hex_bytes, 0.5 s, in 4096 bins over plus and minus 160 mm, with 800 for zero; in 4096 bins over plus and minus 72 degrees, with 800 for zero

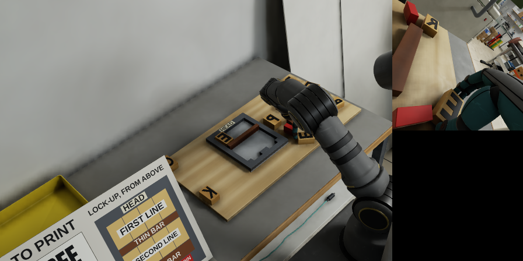R 244 1047 1104, 0 100 -1, 100 0 3, 48, tips 13 6 105, 18 66 106, 3 67 106. Base. Camera 1082, -6 67 74, 100 9 0

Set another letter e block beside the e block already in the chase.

80D7B46A08008017A19EE8088B07F37FF7A37F07FF7AB7F4800800800
